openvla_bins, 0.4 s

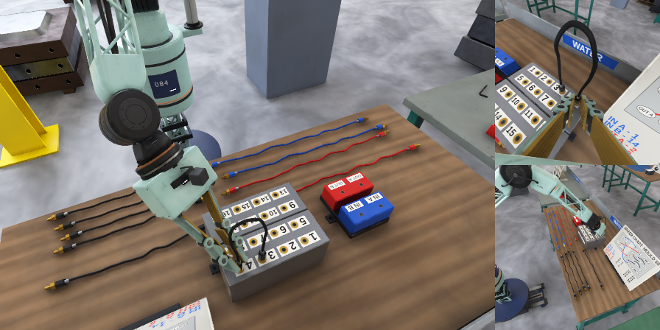R -30 192 603, 51 80 32, -59 59 -54, 14. Base. Camera 721, -3 -68 -73

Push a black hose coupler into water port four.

128 125 125 128 128 128 0 128 128 128
